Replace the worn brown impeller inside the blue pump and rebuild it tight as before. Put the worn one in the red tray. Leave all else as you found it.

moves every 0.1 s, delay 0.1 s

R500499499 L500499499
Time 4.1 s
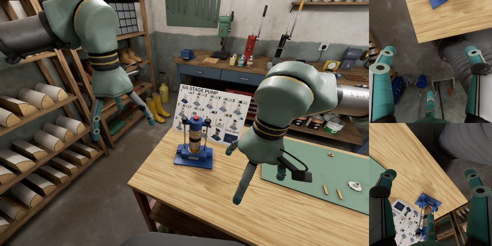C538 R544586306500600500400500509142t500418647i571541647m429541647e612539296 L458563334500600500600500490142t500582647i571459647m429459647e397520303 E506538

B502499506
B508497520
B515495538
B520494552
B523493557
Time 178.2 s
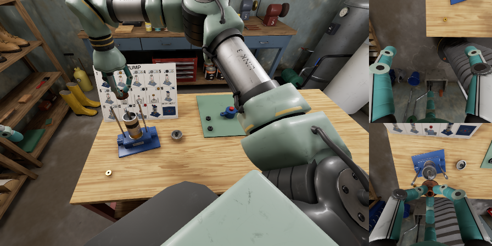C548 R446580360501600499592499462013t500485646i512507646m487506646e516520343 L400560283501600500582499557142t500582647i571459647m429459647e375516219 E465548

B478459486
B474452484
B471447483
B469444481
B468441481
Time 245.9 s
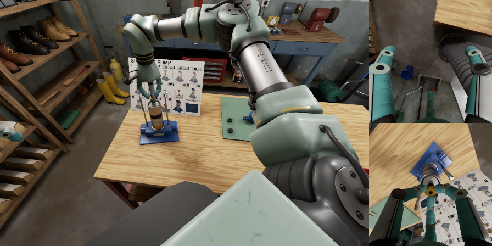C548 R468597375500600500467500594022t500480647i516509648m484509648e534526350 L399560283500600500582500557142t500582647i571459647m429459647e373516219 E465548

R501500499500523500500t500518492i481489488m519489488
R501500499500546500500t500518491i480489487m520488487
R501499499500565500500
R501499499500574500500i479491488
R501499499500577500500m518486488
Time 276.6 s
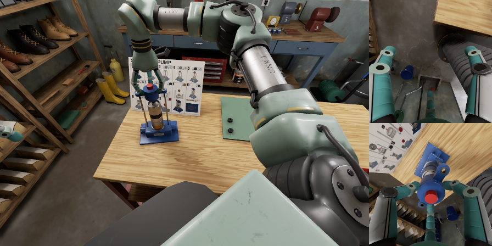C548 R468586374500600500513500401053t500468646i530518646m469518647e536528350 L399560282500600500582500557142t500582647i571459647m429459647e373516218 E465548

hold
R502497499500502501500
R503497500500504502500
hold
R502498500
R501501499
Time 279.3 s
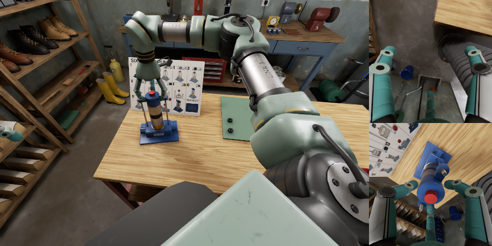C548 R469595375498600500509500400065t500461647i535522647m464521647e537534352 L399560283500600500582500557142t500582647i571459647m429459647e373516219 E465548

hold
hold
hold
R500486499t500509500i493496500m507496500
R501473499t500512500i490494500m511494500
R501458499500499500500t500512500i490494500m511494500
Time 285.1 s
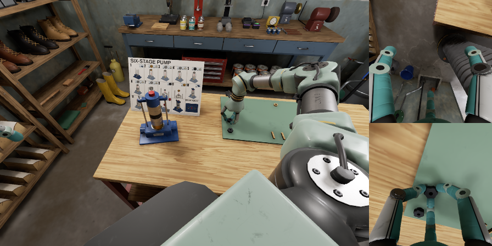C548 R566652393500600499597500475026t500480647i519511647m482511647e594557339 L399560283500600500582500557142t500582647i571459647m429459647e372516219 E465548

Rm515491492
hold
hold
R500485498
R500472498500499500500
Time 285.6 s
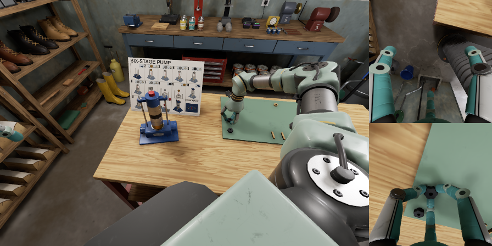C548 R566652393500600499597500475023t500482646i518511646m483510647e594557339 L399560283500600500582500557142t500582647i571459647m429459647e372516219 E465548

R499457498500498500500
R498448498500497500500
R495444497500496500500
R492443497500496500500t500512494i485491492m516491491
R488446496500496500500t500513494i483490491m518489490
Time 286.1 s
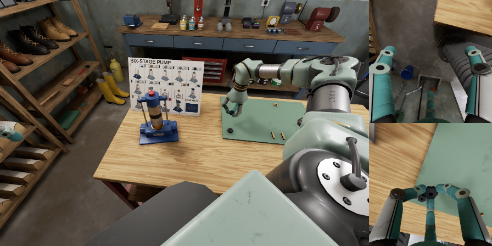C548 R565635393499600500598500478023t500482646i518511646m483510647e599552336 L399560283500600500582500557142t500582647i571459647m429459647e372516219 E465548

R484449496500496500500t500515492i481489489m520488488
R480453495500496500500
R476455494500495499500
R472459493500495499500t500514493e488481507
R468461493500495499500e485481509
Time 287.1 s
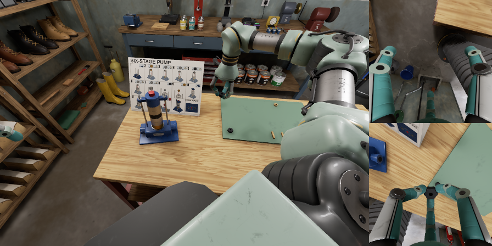C548 R543604389500600500600500492023t500482646i517510646m483510646e594540338 L399560283500600500582500557142t500582647i571459647m429459647e372516219 E465548

R437474487500492500500
R429473485500491500500
R425472484500490500500
R423471484500490500500
R422470484500490501500
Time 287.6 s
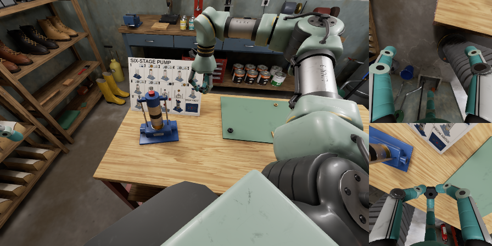C548 R518593384500600500600500503023t500482646i517510646m483510646e579533345 L399560283500600500582500557142t500582647i571459647m429459647e373516219 E465548

R421470483500490501500
R421470483500490501500
R422471483500490500500
R423471484500491500500
R428473485500492500500
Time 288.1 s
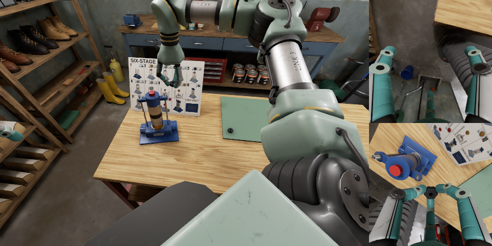C548 R487582379500600499599500517023t500482646i517510646m483510646e554525350 L399560283500600500582500557142t500582647i571459647m429459647e373516219 E465548

R434476486500493501500
R444483487500494501500
R453491489501495501500
R462502491501496500500
R469511493500497500500
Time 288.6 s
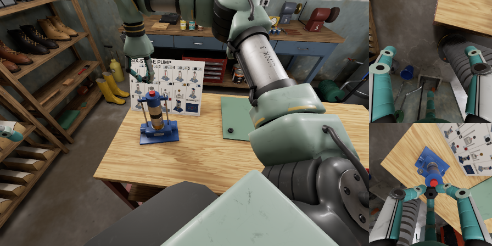C548 R463576374500600499597500525023t500482646i517510646m483510646e531520347 L399560283500600500582500557142t500582647i571459647m429459647e373516219 E465548

R478522495500497500500
R486528496500497501500
R493530498
R497525498500498501500
R500517499
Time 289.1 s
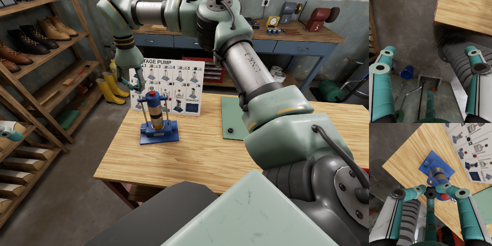C548 R456585373500600499596500529023t500482646i517510646m483510646e522525347 L399560283500600500582500557142t500582647i571459647m429459647e373516219 E465548

hold
hold
Ri481490490m521488488
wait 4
R503499499
hold
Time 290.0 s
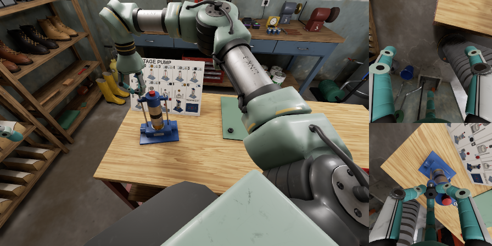C548 R455588373500600499595501530023t500482646i517511646m483510646e522527348 L399560283500600500582500557142t500582647i571459647m429459647e373516219 E465548

R503499499
hold
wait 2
R501500499
R500501499500500499500
R500503499
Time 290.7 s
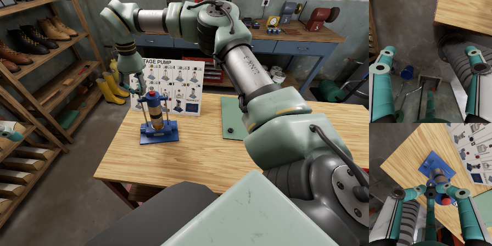C548 R456588373500600499595501530023t500482646i517511646m483510646e522527348 L399560283500600500582500557142t500582647i571459647m429459647e373516219 E465548

R500505499
R501506499
R501506499
hold
hold
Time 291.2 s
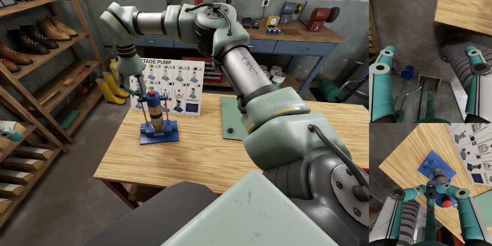C548 R455590373501600499595500530023t500482646i517511646m483510646e522529348 L399560283500600500582500557142t500582647i571459647m429459647e373516219 E465548

hold
hold
R502501499
R502503499t499514494i482489490m521488487
R502505499
R501505499500502500500
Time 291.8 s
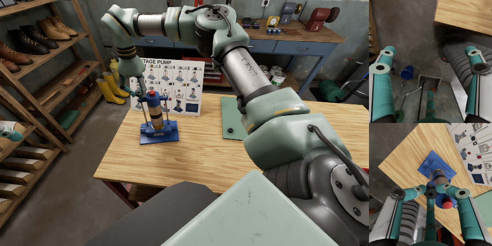C548 R455592373501600499595500530023t500482646i517511646m483510646e522529348 L399560283500600500582500557142t500582647i571459647m429459647e373516219 E465548

R501503499500512500500
R501501499501523500500
R501500500501532500500
R501500500500534500500
R501499500500526500500
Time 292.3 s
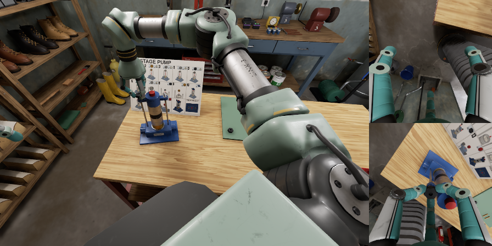C548 R455593373501600500599499512023t500482646i518510646m483510646e522530349 L399560283500600500582500557142t500582647i571459647m429459647e373516219 E465548

R501499500500516500500
hold
Rt499514493i481491490
hold
hold
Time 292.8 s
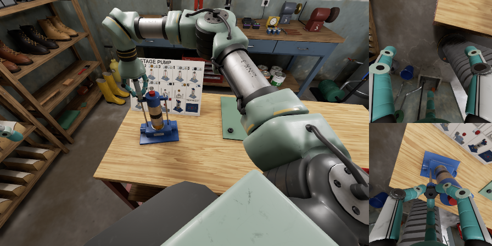C548 R455593373500600499599499488023t500482646i518510646m483510646e522531349 L399560283500600500582500557142t500582647i571459647m429459647e373516219 E465548

R502497500t499511495i485493493m515490491
R502495499t500504499i495497498m506496498
R503493499t500499500i501500500m500501500
R503491498501496501500t500498500i502501500m499501500
R503491498501480501500t500498499i502501499m499501499
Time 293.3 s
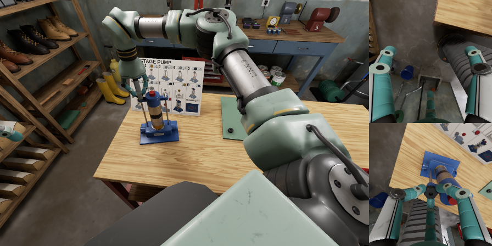C548 R456593373501600499599499488025t500481647i518511646m482511647e522531349 L399560283500600500582500557142t500582647i571459647m429459647e373516219 E465548

R502492498500462501500
R502495498500447500500i501500500
R501497499500440500500i500499500
R501500499500437500500t500498500i500500501m499500500
R501501499500439500500
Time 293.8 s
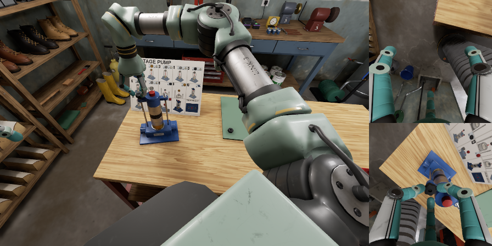C548 R456590373500600500594500535028t500479646i520511646m481512646e523528348 L399560283500600500582500557142t500582647i571459647m429459647e373516219 E465548

R501501499500455500500t500498501m499500501
R501500499500473500500
hold
Rm499500500
Ri501500500
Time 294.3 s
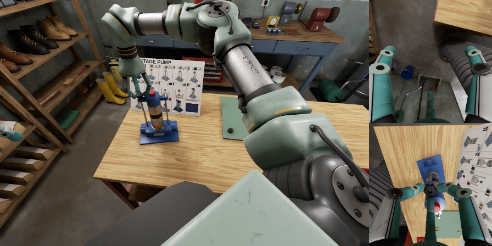C548 R456591373500600500560500580031t500476647i520512647m480512647e522527348 L399560283500600500582500557142t500582647i571459647m429459647e373516219 E465548

hold
Rt500505500i496498500m504498500
R502500499
R501501499t500506500m505498500
Rt500500499i496497500m505497500
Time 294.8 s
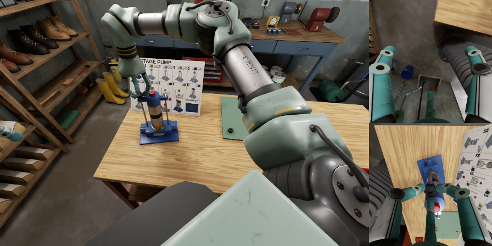C548 R456591373500600500559500580026t500479647i518510647m482510647e522527348 L399560283500600500582500557142t500582647i571459647m429459647e373516219 E465548

R502501499t500504498i496497498m504497498
Rt500511495i488493493m512493493
R502501499500504500500t500517493i481490489m519489489
R501501499500523500500t500518492i480489488m519489488
R502501499500546500500t500513494i485492492m514492492
R502502499500564500500t500507497i492496496m507495496
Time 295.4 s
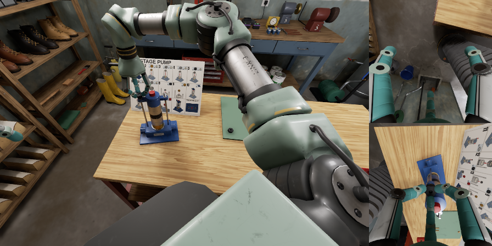C548 R456591373500600500564500577019t500482646i515508645m485509646e522527348 L399560283500600500582500557142t500582647i571459647m429459647e373516219 E465548

R502503499500573500500m507495497
R502503499500577500500t500504498i490496496m508495496
R502503499500578500500t500505498i489496495m509494495
R501503499500579500500t500506497i488495494m510494494
R501503499499579500500t500507497i487494494m511493494
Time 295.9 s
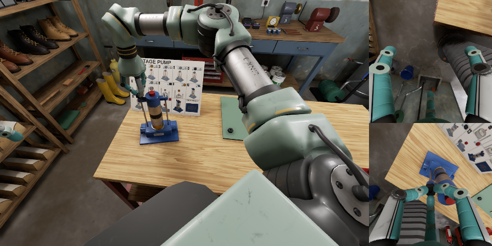C548 R456591373499600500600501495015t500486644i515507645m486508645e523529349 L399560283500600500582500557142t500582647i571459647m429459647e373516219 E465548

R501503499499579500500t500508496i486494493m512492493
R501503499499578500500i485493492m513492492
R501503499500578500500t500509495i484493491m514491491
R501503499500578499500t500510495i483492491m515491491
R501503499500579500500t500511494i482492490m516490490
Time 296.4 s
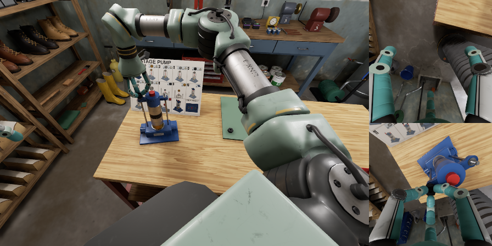C548 R456591373499600500546501411015t500486644i515507645m487508645e523531349 L399560283500600500582500557142t500582647i571459647m429459647e373516219 E465548

R501503499499579500500
R502503499500579500500e497515502
R502502499500578500500
R502502499500578500500
R502502499500579500500
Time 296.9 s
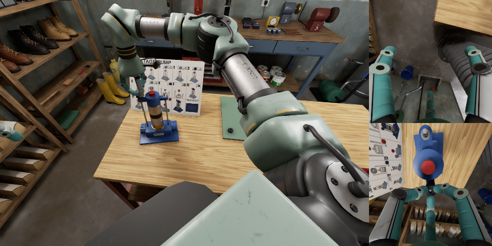C548 R456591373500600501446501416015t500486644i515507645m487508645e523534350 L399560283500600500582500557142t500582647i571459647m429459647e373516219 E465548

R502502499500579500500
R502502499500579500500
R502502499500579500500
R502502499500575500500
R502502499500555500500
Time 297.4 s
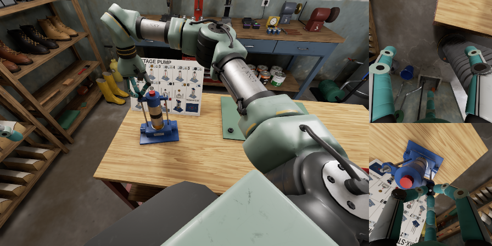C548 R456591373500600501400500505015t500486644i515507645m486508645e523538350 L399560283500600500582500557142t500582647i571459647m429459647e373516219 E465548

R502502499500532500500
hold
R502502499500506500500
hold
hold
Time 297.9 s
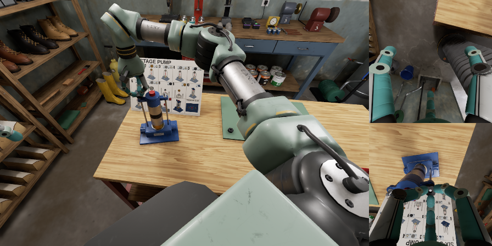C548 R456591373500600500414500551015t500486644i515507645m487508645e523540351 L399560283500600500582500557142t500582647i571459647m429459647e373516219 E465548

hold
R502501499
R502499499500496500500t500506497i487495494m511493494
R502498499500476500500t500498500i497500499m501499499
R502498499500452500500t500491502i504504501m494503501
R502498499500434500500t500490503i506505502m493504502
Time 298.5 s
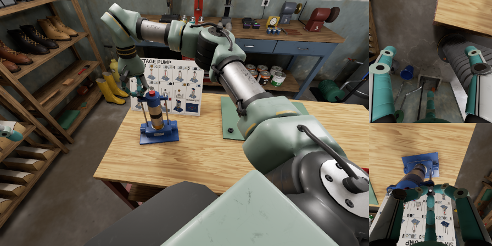C548 R456591373500600500411500546015t500486644i515507645m486508645e523540351 L399560283500600500582500557142t500582647i571459647m429459647e373516219 E465548

R502498499500425500500t500490503
R501498499500421500500t500497501m497502501
R501498499500420500500i501501500
R501498499500420500500
R501498499500420500500
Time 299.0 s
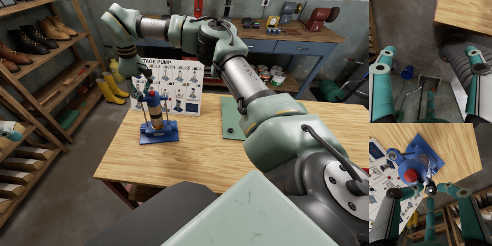C548 R456590373500600500411500454032t500476647i521512647m480512647e523536350 L399560283500600500582500557142t500582647i571459647m429459647e373516219 E465548

R501499499500419500500
R501499499500419500500
R501499499500419500500
R501499498500420500500
R501498499500420500500
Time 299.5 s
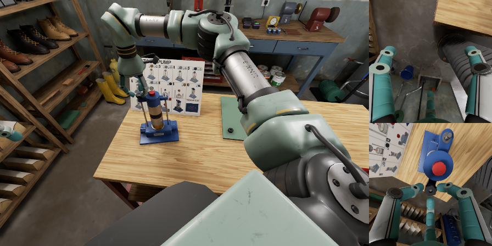C548 R456590373500600500500500400031t500476647i520512647m480512647e523532349 L399560283500600500582500557142t500582647i571459647m429459647e373516219 E465548

R501498499500420500500
R502499499500419500500
R502499499500419500500
R502499499499419500500
R501498499499419500500
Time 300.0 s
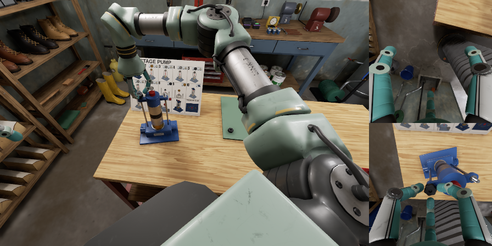C548 R456590373500600500588500453031t500476647i520512647m480512647e523529349 L399560283500600500582500557142t500582647i571459647m429459647e373516219 E465548

R501499499500420500500
R501498499500420501500
R501499499500420501500
R501498499500419500500
R502499499500419500500
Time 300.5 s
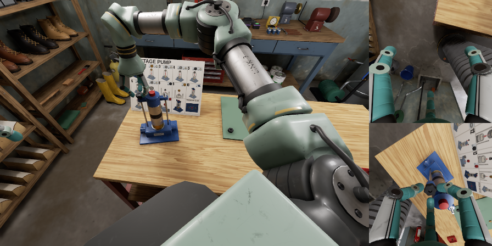C548 R456590373500600500583500556031t500476647i520512647m480512647e522527348 L399560283500600500582500557142t500582647i571459647m429459647e373516219 E465548

R502499499500419500500
R501500499500420500500
R501501499500424500500
R501501499500444500500
R501500498500467500500
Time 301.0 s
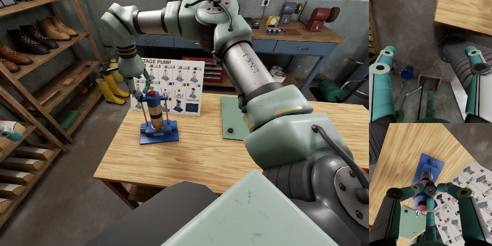C548 R456591373500600500490500599031t500476647i520512647m480512647e522525347 L399560283500600500582500557142t500582647i571459647m429459647e373516219 E465548

R501499498500485500500
hold
hold
hold
hold
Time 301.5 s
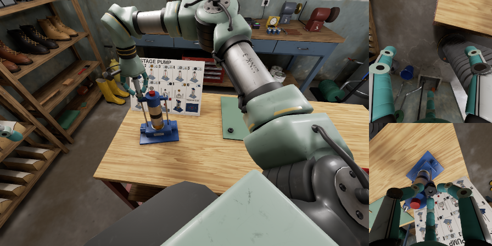C548 R456591373500600500461500592031t500476647i520512647m480512647e522525347 L399560283500600500582500557142t500582647i571459647m429459647e373516219 E465548

R502500500t500505500i496498500m504498500
R502501500t500506500i496497500m505497500
Rt500506500i496497500
Rt500501500i499500500m505497500
R501501500t500507496i492496496m507496496
R501501500500504500500t500513494i485491492m515491492
R501501500500524500500t500518491i479488487m520488487
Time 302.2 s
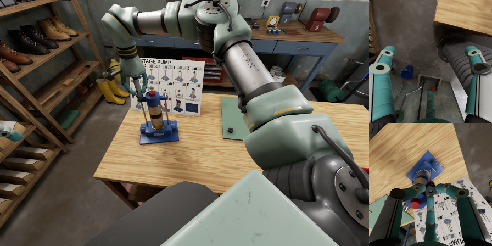C548 R456591373500600500461500592024t500480647i518510647m484510647e522525348 L399560283500600500582500557142t500582647i571459647m429459647e373516219 E465548

R501500500500548500500t500515493i483490490m517490490
R501501500500566500500t500510496i489495495m510494494
R501502499500576500500t500504498i491497496m507496496e499510502
R501502499500579500500t500505498i490496496m508495496
R501502499500581500500t500506497i489495495m509495495
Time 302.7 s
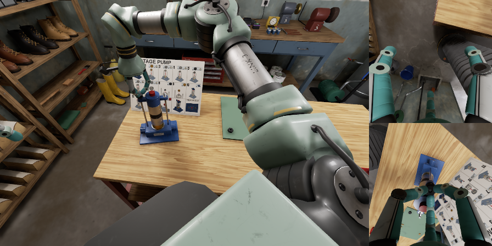C548 R456591373500600500518500598015t500486645i515507645m487508645e522526348 L399560283500600500582500557142t500582647i571459647m429459647e373516219 E465548

R501502499500581500500t500507497i488495494m511494494
R501502499500581500500t500508496i487494493
R501502499500581500500t500509496i486494493m513493493
R501502500500581500500i485493492m514492492
R501502500500582500500t500510495i484492491m515491491
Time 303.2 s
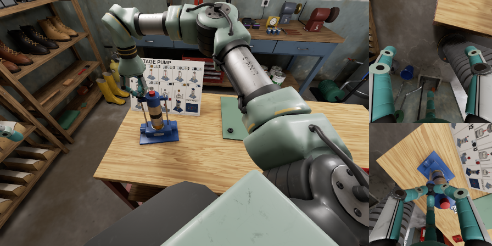C548 R456591373500600500595500531015t500486645i515507645m487508645e522528349 L399560283500600500582500557142t500582647i571459647m429459647e373516219 E465548

R501502500500582500500
R501502500500582500500t500512494i482491490m517490490
R501502500500581500500
R501502500500581500500
R502502500500581500500
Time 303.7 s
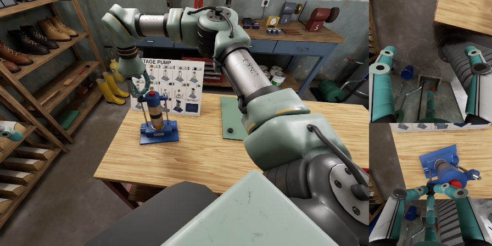C548 R455591373499600500571500430015t500486645i515507645m487508645e523530349 L399560283500600500582500557142t500582647i571459647m429459647e373516219 E465548

R502502500500581500500
R502502500500581500500e495514503
R502502500500582500500
R502502500500582500500
R502502500500582500500
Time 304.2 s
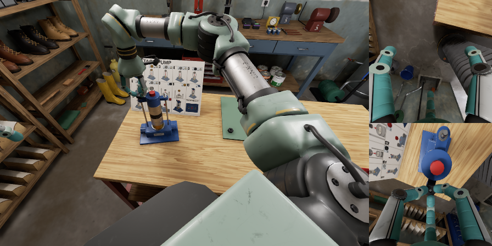C548 R456591373500600500472500404015t500486645i515507645m487508645e523534350 L399560283500600500582500557142t500582647i571459647m429459647e373516219 E465548

R502502500500581500500
R502502500500581500500
R502502500500581500500
R502502500500581500500
R502502499500578500500
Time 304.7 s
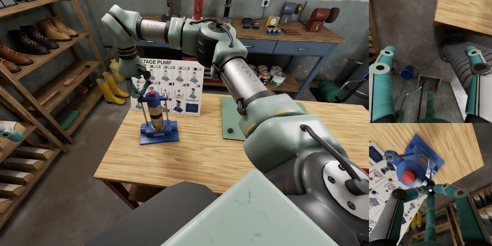C548 R456591373500600501402500480015t500486645i515507645m487508645e523538351 L399560283500600500582500557142t500582647i571459647m429459647e373516219 E465548

R502502499500558500500
hold
hold
hold
hold
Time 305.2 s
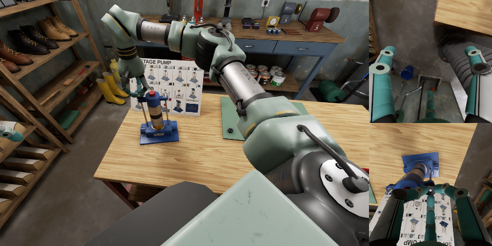C548 R456591373500600500413500548015t500486645i515507645m487508645e523540351 L399560283500600500582500557142t500582647i571459647m429459647e373516219 E465548

hold
R502500499t500511494m516490490
R502499499500497500500t500507496i487494493m511493493
R502498499500477500500t500498499i497500498m501499498
R502497499500454500500t500492502i504504501m493503501
R502497499500435500500t500491502i506505501m492504501
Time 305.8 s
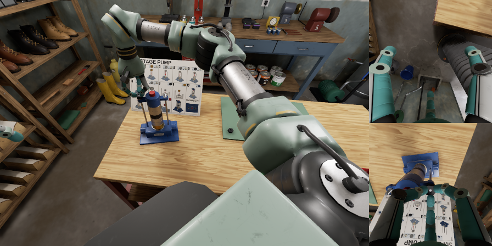C548 R456591373500600500411500545015t500485644i515507645m487508645e523540351 L399560283500600500582500557142t500582647i571459647m429459647e373516219 E465548

R502497499500426500500t500491503i506504502m493505502
R501498499500422500500t500496501i503502501m497502501
R501498499500421500500t500499500
R501499499500421500500
R501498499500421500500t500501500
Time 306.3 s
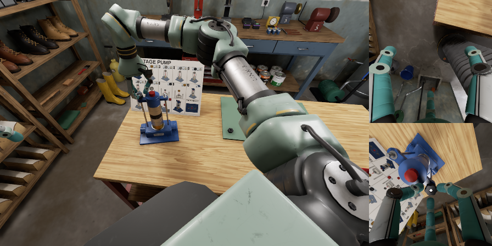C548 R456591373500600500411500454031t500476647i520512647m480512646e523536350 L399560283500600500582500557142t500582647i571459647m429459647e373516219 E465548

R501499499500420500500
R501498499500420500500
R501498499500420500500
R501499499500421500500
R501499499500421500500
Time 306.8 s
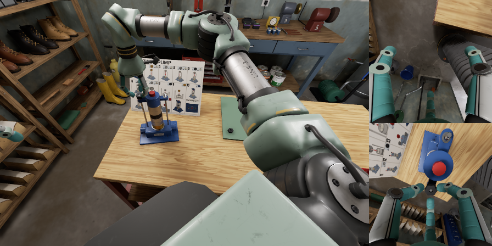C548 R456591373500600500499500400031t500477647i520512647m480512646e523532349 L399560283500600500582500557142t500582647i571459647m429459647e373516219 E465548

R501499499500421500500
R502499499500420500500
R502499499500420500500
R502498499500420500500
R501498499500421500500
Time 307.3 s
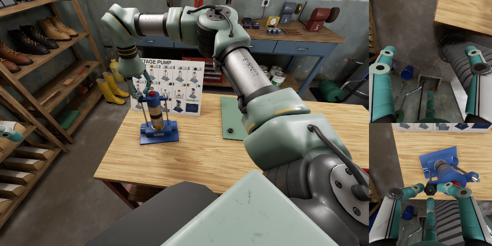C548 R456591373500600500587500451031t500477647i520512647m480512646e523529349 L399560283500600500582500557142t500582647i571459647m429459647e373516219 E465548

R501499499500421500500
R501499499500421500500
R501499499500420500500
R501498499499420500500
R502498498499420500500
